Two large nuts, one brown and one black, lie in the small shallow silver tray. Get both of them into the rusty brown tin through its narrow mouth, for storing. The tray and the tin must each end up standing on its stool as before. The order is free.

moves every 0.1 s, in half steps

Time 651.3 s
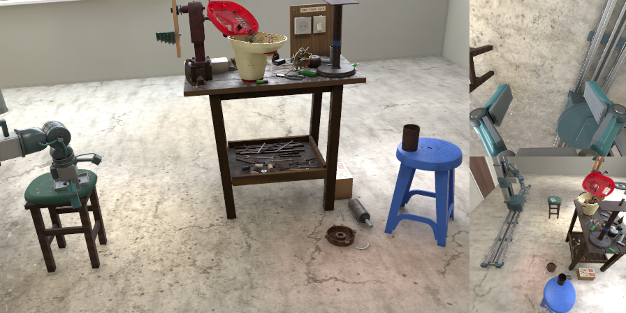C526 R365688578505600508529507404096e341630559

R500500500500500500460
R493502511500500500460
R483502529500500498460
R466504559500500496460
R449506590501500492460
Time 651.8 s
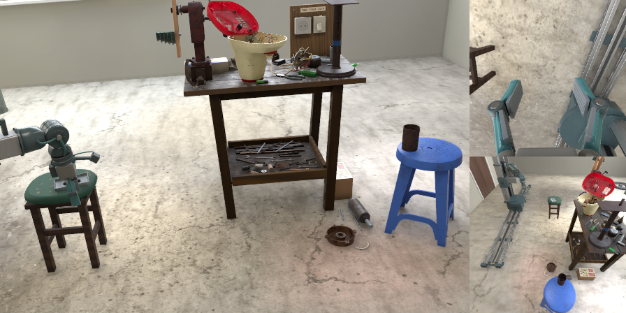C526 R362688583506599508529506404064e339631562

R437508613501500492460
R430510624501500490471
R428510630501500490500
R425510632501500492500
R425508632501500492500
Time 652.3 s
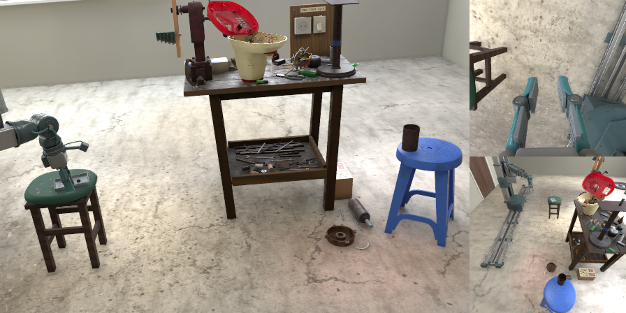C526 R348690608513599508529504404028e326632582

R426508630501500492500
R426508630501500490500
R426510630503500490500
R425510632503500490500
R425510632503500492500
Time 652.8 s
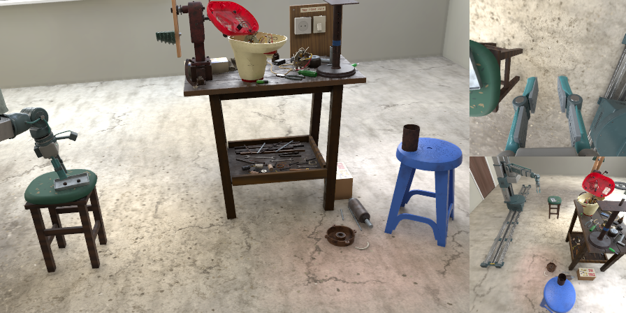C526 R333692634519598509529503404028e311634605

R426510630501500492500
R426510630501500492500
R426510630501500490500
R426512630501500490500
R426516628501500490500
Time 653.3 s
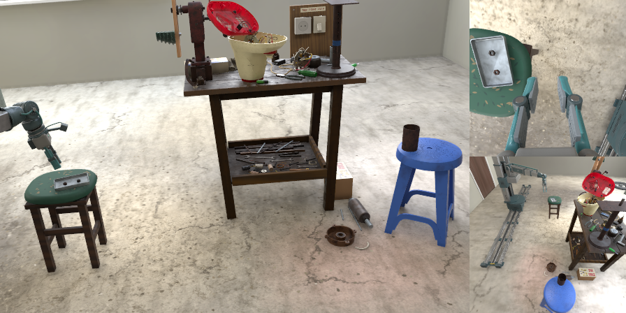C526 R318694660526596509529501404028e297637629

R428522626501500492500
R433532618501500492500
R438542609501500492500
R450546588503500492500
R464540565
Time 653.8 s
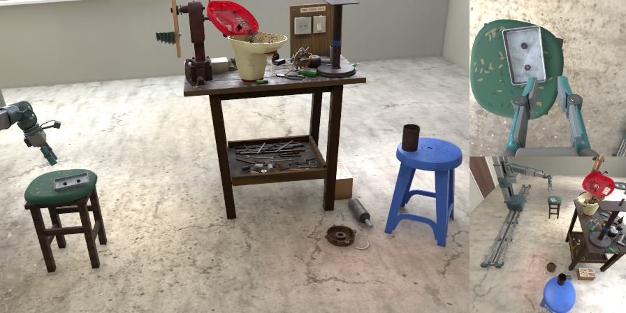C526 R306701682531595509529500404028e284644651

R476528540
R488514519500500498500
R495508508
hold
hold
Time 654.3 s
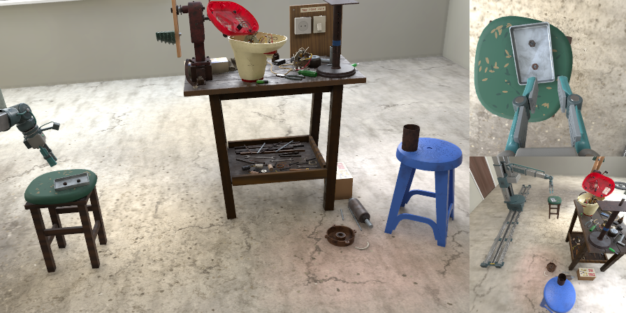C526 R304704685532594509529500404028e280647655

R500500500
hold
R500508504
R503520510500498500500
R506544521500496500500
R509570531500492502500
R510586539500490502500
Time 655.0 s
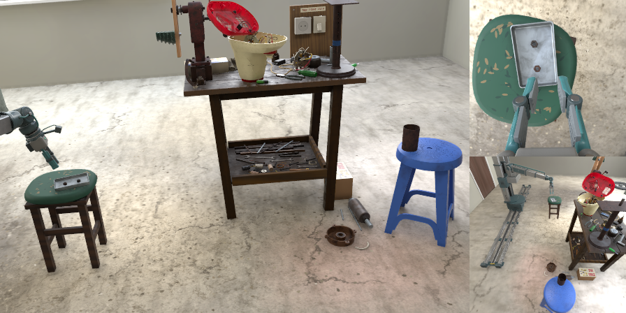C526 R304709688532594510531500405028e281652658

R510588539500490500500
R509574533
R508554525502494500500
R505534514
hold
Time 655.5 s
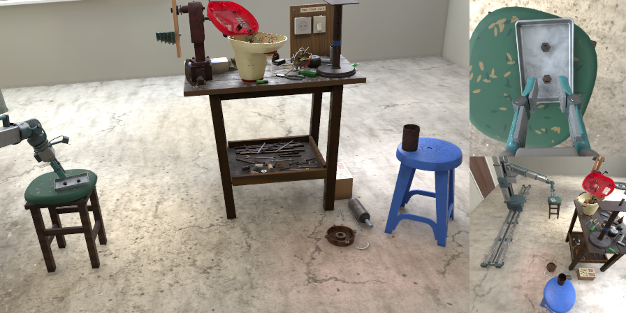C526 R306723694531594512535500406028e283664663

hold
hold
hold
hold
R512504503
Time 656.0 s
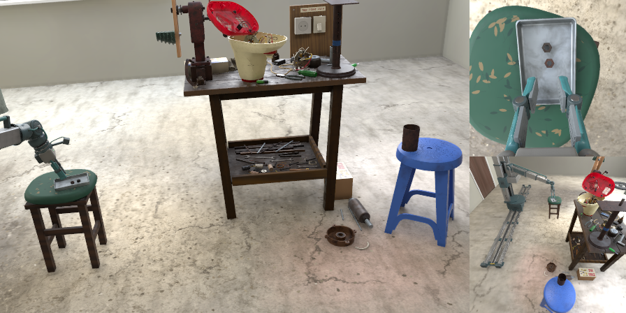C526 R306724694531594512536501407028e284665663

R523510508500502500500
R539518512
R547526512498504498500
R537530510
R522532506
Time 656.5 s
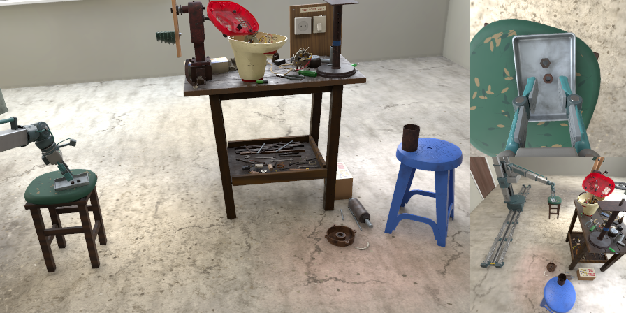C526 R313727696532594511534500406028e289668666

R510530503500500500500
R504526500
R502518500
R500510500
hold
